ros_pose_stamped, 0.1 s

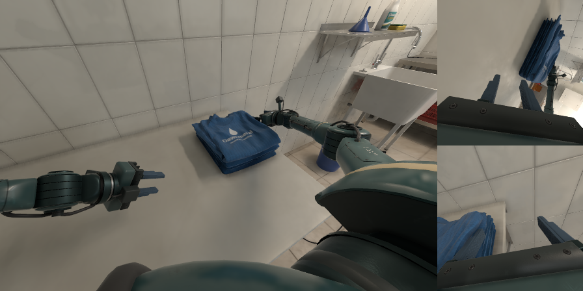R 676 -586 875, 94 4 -34, 4 -100 -1, 110. L 442 -10 914, 26 -72 -64, 21 -61 77, 41. Base. Head -28 40. Camera 104 -40 1297, 68 -36 -64, -47 -88 0
right_pose: {position: {x: 0.6759, y: -0.5862, z: 0.8749}, orientation: {x: -0.817, y: -0.016, z: -0.576, w: 0.015}}
right_gripper: {position: 0.1097}
left_pose: {position: {x: 0.4419, y: -0.0104, z: 0.9141}, orientation: {x: 0.893, y: 0.153, z: 0.072, w: 0.417}}
left_gripper: {position: 0.0413}
base: {forward: 0.0000, left: 0.0000, turn_left: 0.000}
head: {pan: -0.489, tilt: 0.698}

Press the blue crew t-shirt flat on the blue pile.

right_pose: {position: {x: 0.6754, y: -0.5893, z: 0.8749}, orientation: {x: -0.817, y: -0.016, z: -0.576, w: 0.015}}
left_pose: {position: {x: 0.4419, y: -0.0103, z: 0.9141}, orientation: {x: 0.893, y: 0.154, z: 0.072, w: 0.417}}
base: {forward: -0.0001, left: 0.0001, turn_left: 0.000}
